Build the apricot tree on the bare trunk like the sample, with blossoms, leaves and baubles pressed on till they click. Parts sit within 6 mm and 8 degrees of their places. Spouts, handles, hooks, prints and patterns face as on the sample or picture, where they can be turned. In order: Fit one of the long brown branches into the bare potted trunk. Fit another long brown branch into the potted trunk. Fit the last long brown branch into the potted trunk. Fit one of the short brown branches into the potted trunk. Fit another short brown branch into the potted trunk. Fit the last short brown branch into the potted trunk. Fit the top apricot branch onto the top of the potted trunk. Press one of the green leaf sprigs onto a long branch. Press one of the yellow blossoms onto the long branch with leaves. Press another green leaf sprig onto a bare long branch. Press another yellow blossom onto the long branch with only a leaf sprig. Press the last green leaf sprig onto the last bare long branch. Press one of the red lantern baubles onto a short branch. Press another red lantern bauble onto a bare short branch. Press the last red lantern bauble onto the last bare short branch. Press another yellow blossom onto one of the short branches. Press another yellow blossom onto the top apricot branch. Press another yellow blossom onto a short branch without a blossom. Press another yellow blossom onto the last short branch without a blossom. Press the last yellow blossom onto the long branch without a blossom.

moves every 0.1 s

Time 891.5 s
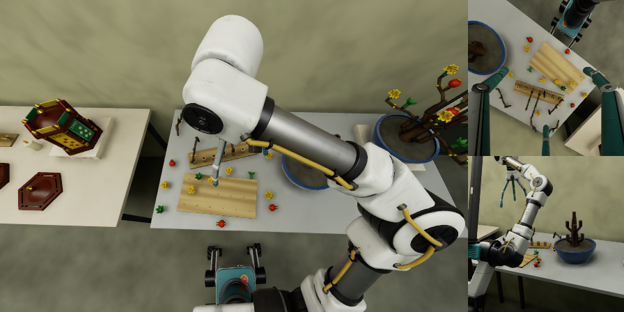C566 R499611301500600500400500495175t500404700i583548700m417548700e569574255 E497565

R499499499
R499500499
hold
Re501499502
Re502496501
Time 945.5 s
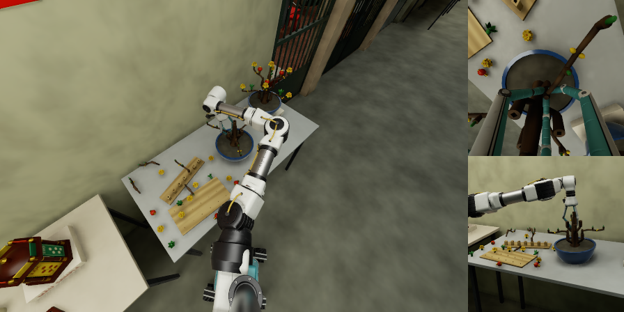C558 R488716430514599500534496594009t500491698i509506699m490507698e544637365 E417558

R500508499
hold
Rt500516494i478486490m523486490
hold
R500505499
R500500498
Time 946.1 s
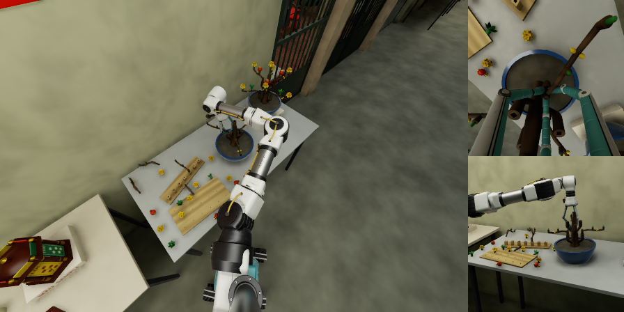C558 R488716430514599499534496594008t500491698i509506698m490506698e544637365 E417558

R500498498t500508498i488493496m512493496
R500498498t500500499i499500500m501500500
Rt500499500i501500500m499500500
Rt500499500i501501500m499501500
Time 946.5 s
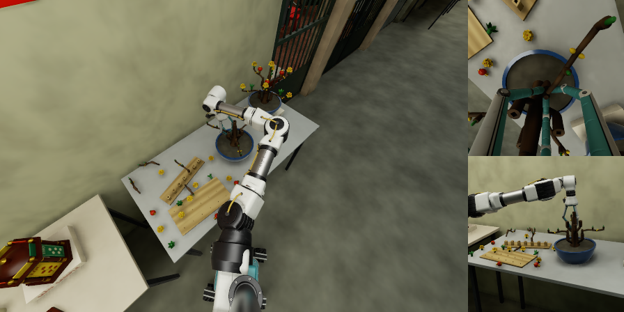C558 R488716429514599499533496594012t500489698i511507699m488507699e544637364 E417558

Rt500499500i501501499m499501499
Rt500498500i502501500m498501500
Rt500496500i503502500m497502500
Rm498501500
Rt500496501i503501500m498501500
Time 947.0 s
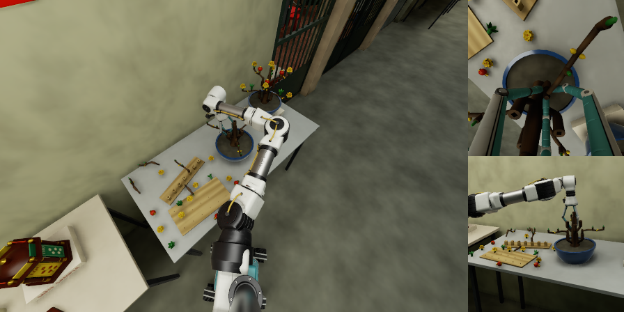C559 R488716428514599499533497594018t500486698i513509699m485509699e545637363 E417558

Rt500497501
Rt500497501i502500500
Rt500498501m499500501
hold
Rt500499500
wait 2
R500492499i501500501
R499485499t500497501i503502501m497502500e496505503
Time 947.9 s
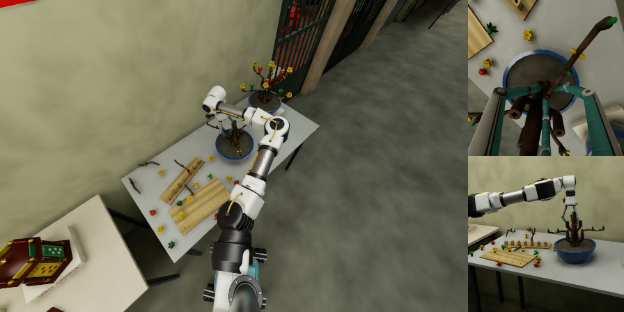C559 R488715428514599499533496594025t500481699i516509699m483509700e545636363 E417558

R498473499t500493500i507504500m494504499
R498463498500501500500t500493500m494504500
R498451498
R497445496500502500500e490485501
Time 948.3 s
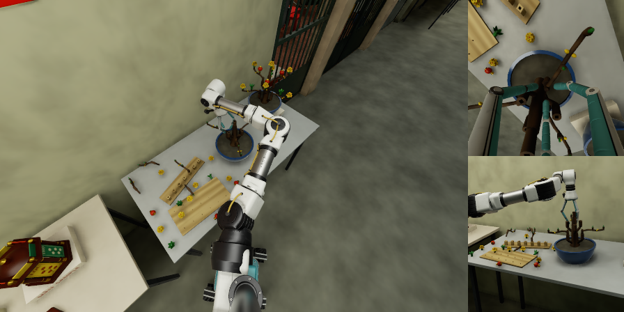C559 R488705428514599499534496594040t500474699i523513699m477513700e544636363 E417558

R487451488500503500500e485472500
R474465477499504499500e482465498
R462487467499504499500e481475501
R456505462499504500500
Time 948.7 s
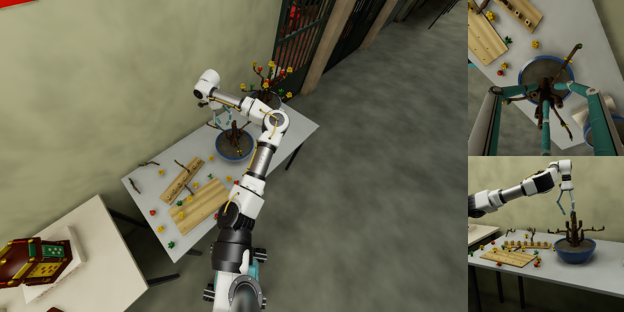C559 R481692423514599498538496593040t500474699i523513699m477513700e540626363 E417558

R456519461499504500500
R457525462499504500500
R457529463499504500500
R457530463499504500500
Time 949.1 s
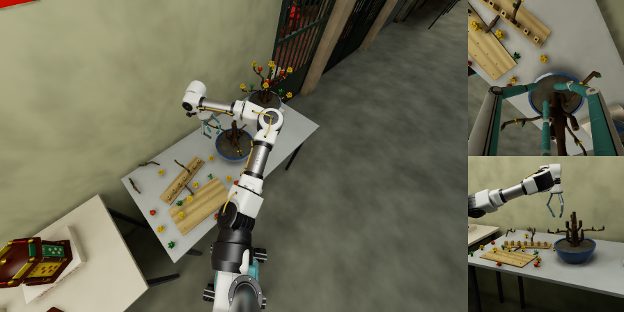C559 R466699410515599496542497591040t500474699i523513699m477513700e535627365 E417558

R458531463499504500500
R458532463499504500500
R459533463499504500500
R459534464499504501500
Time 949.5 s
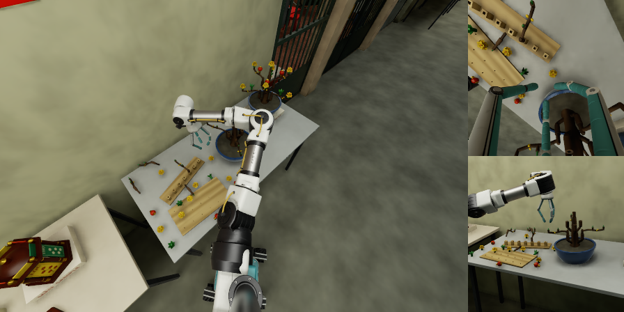C559 R451711398515599495546497589040t500474699i523513699m477513700e527633370 E417558

R459534464499504501500
R460534465499504500500
R461535465499504500500
R462535466499504500500
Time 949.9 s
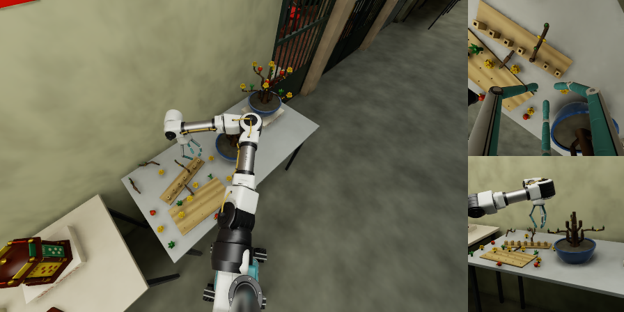C559 R438723387515599493550498586040t500474699i523513699m477513700e517643374 E417558

R466534469
R470530473499502500500
R477524479
R484518485500501500500
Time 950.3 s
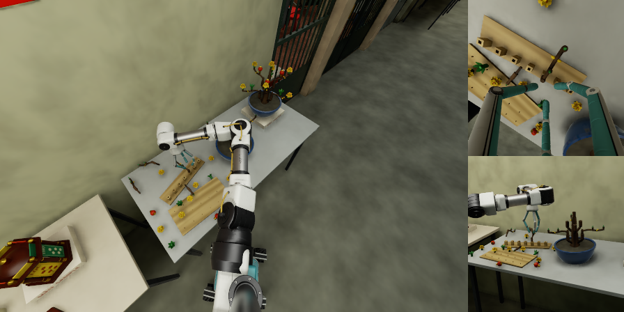C559 R428733378515598492552499585040t500474699i523513699m477513700e508654376 E417558

R492510491
hold
hold
hold
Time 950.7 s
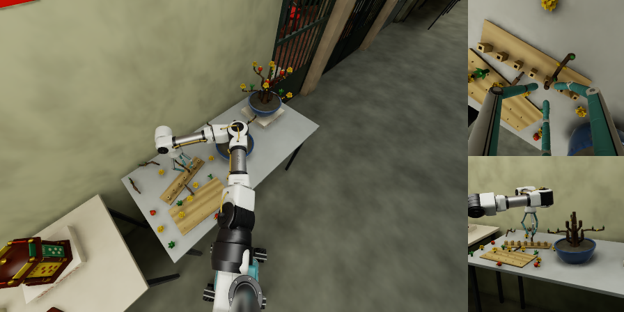C558 R425737376515598492553499585040t500474699i523513699m477513700e506656376 E417558

hold
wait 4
R503505499500501501500
R504511499500502501500
R505518499
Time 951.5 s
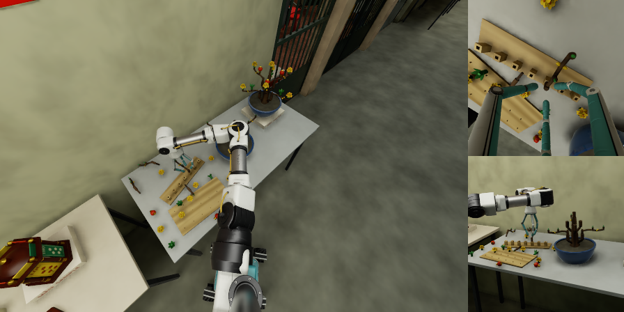C558 R425739376515599491554499584040t500474699i523513699m477513700e506656376 E417558

R504520499t500503500i498499500m502499500
R503520498500501500500i497498500m504497499
R502517498t500507498i491495498m510494497
R501512498t500503500i498499500m503498500
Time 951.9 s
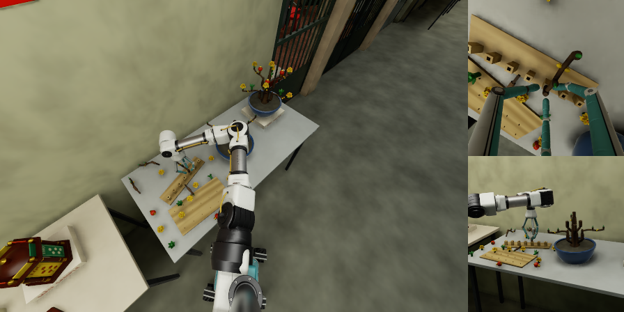C559 R426746375515599491555500584027t500479698i518510698m484509698e506656376 E417558

R501507499t500503500i498499500m503499500
R501503499t500507499i493496498m507496498
R501501499t500501500i499499500m502499500
Rt500498501i501501501m497502501
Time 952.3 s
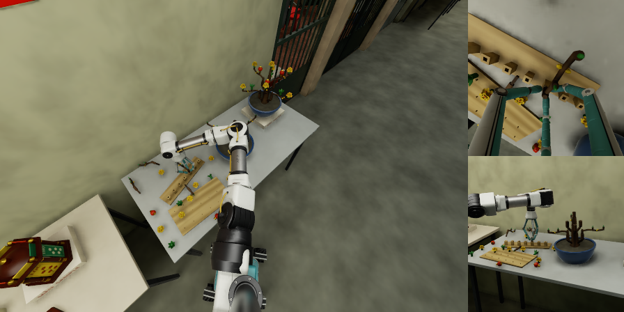C558 R426748375515599491555499583020t500483698i514508698m487508698e506657376 E417558

Rt500499501i502501502m496502502
Rt500503501i498499501
Rt500505500m499500500
Rt500505500i496498500
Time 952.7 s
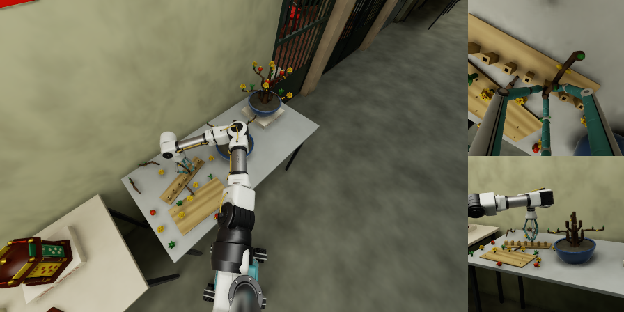C558 R426748375515599491555500583022t500484700i514508699m483509699e506657376 E417558

Rt500505500i496498500
Rt500505500i496498500
Rt500505500i496498500
Rt500501500i500499500
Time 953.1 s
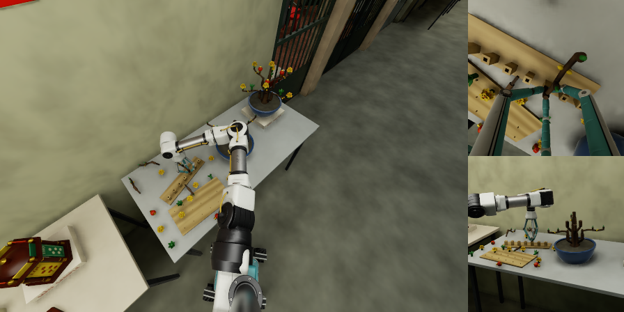C558 R426748375515599491555500583016t500489700i510506700m483510699e506657376 E417558

Rt500505497i494496497m507496498
Rt500508497i490494496m511494497
Rt500506498i492496497m508496498
Rt500506498i492496497m506497498
Rt500507497i490494496m508495497
Rt500509497i488493495m510494496
Rt500508497
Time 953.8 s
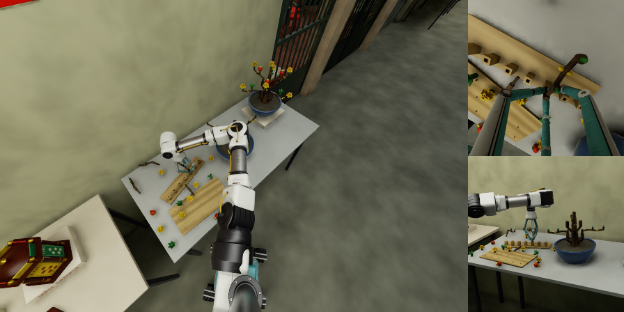C558 R426748375515599491555500583010t500492698i509505698m486508698e506657376 E417558

hold
hold
R501491499
R501483499
R503472500
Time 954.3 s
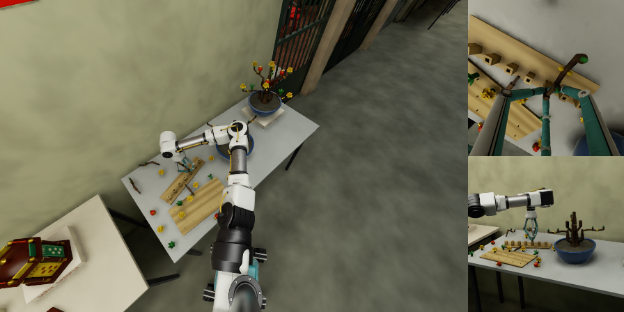C559 R426746375514599491555500583010t500492698i508505698m487508698e506656376 E417558

R508465502500499500500
R519459509500494501500
R530455515500488502500
R538454521501483502500e535461492
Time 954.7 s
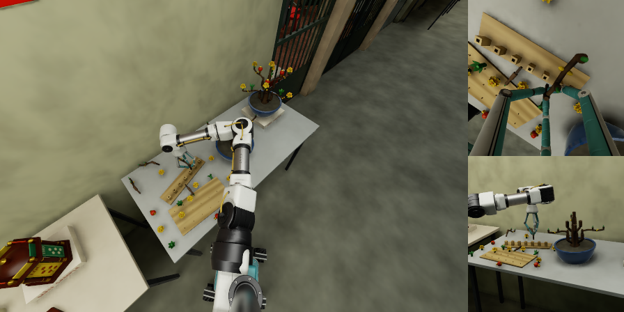C559 R430736377514599492552500585010t500492698i508505698m487508698e512648375 E417558

R541456522501480502500e538462489
R540460522501478502500e535468488
R539463521500478502500t500507498m511494496e534469486
R538465520501478501500
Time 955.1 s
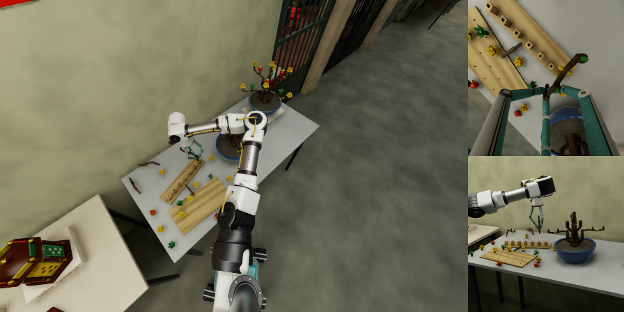C558 R444720386512599496528500596010t500492698i508505698m487508698e525635371 E417558

R537467519501478501500
R536467519501477501500
R536468519501477501500
R536469519501477500500
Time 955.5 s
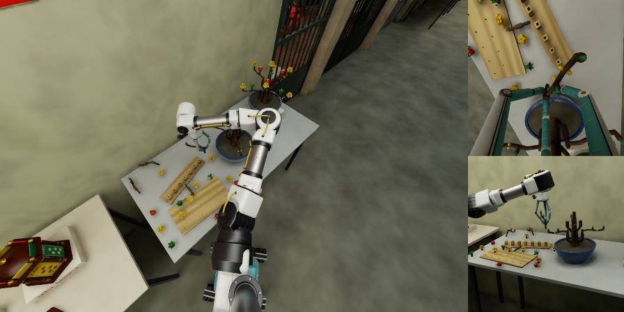C558 R456709393511599500502499600010t500492699i508505698m487507698e536627365 E417558

R535469519502478500500
R535469519502478499500
R536469519502478500500
R538468520502478499500
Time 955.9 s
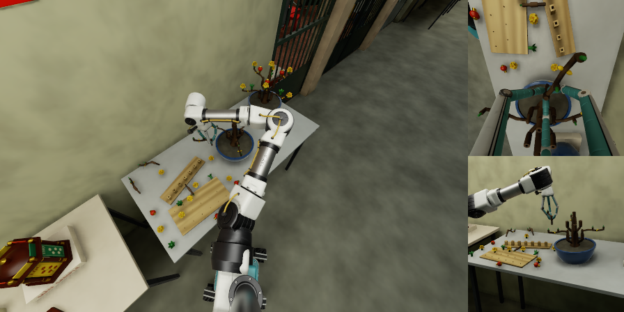C558 R467699401511599505476497597010t500492699i508505698m487507698e545622359 E417558

R539468521502478499500
R541467522502477499500e524499485
R543467523502478499500
R542469523501481499500
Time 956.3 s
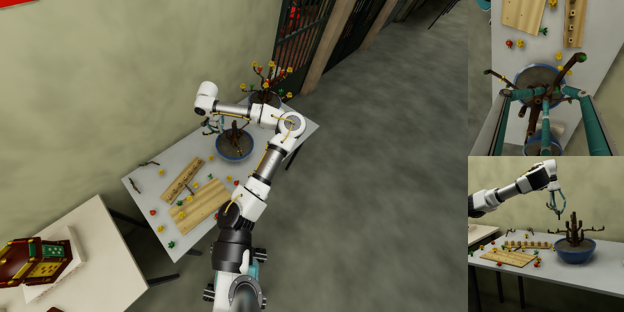C558 R480689409509599510452495587010t500492699i508505698m487507698e553620353 E417558

R539475520501484498500
R528487515501488498500
R519497510501492499500
R510502504501495499500
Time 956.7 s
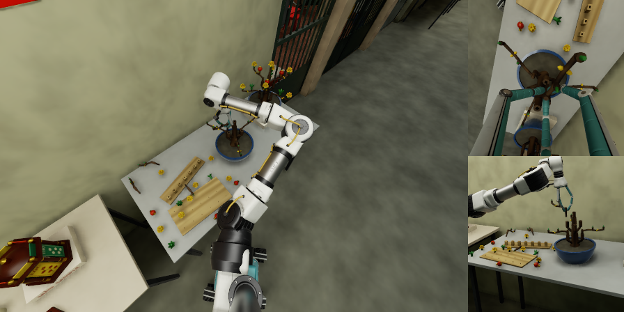C558 R490683415509599512439495579010t500492699i508505698m487507698e558620349 E417558

hold
hold
hold
hold
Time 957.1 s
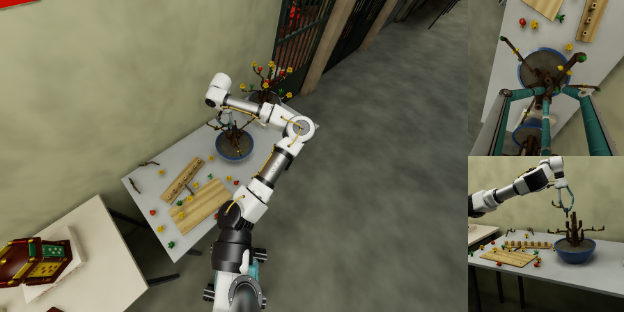C558 R492684416509599513437495577010t500492699i508505698m487507698e559621349 E417558

hold
R499499499i489494496m512494495
R498499499500500501500
hold
hold
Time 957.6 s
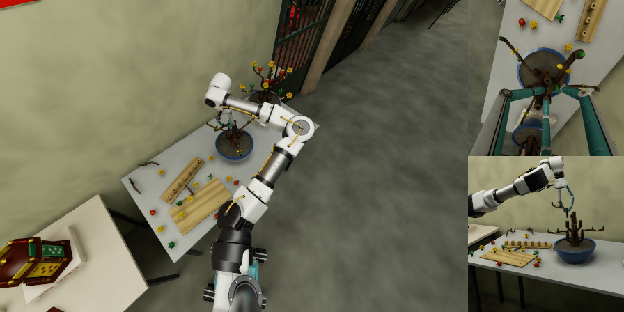C558 R492684416508599513437495577009t500491699i509505699m487508698e559621349 E417558

hold
R500503500497501500500
R500507500494502501500
R500511501493502501500
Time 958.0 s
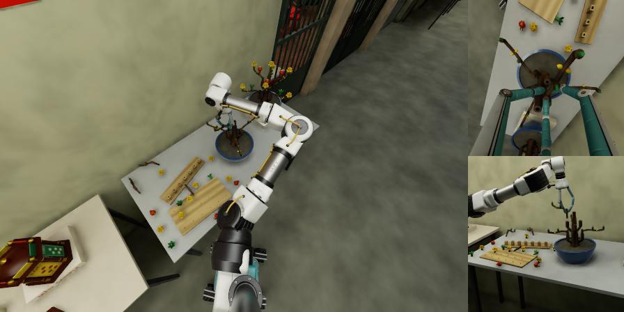C558 R492685416508599510437497578009t500491699i509505699m487508698e558621350 E417558

R500512501494501501500
R501510500
R501508499
R501506498
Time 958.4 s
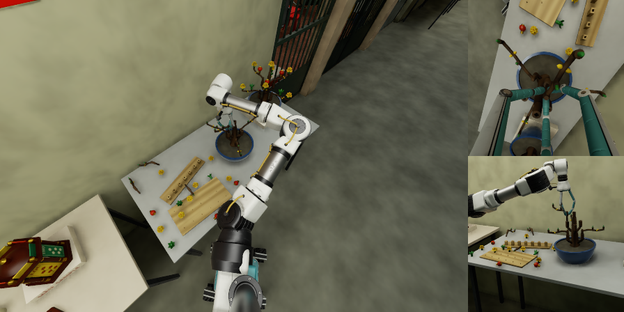C559 R492690416507600505438501579009t500491699i509505699m487508698e557623351 E417558

R500506498
R500507499
R500507499
hold
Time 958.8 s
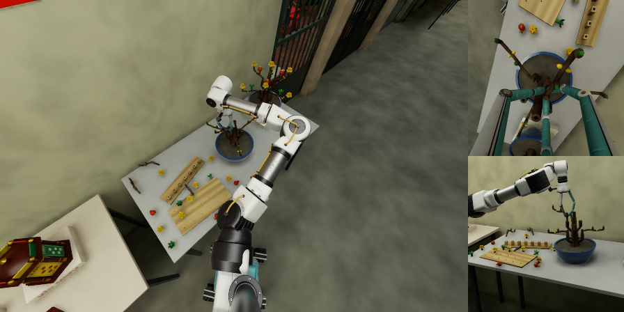C558 R492692416507600505438500579009t500491699i509505699m488507697e557623351 E417558

Rt501508497i486493494m512493495
Rt501510497i484492494m514492495
Rt501511496i482491493m516491494
Rt501511496i483491493
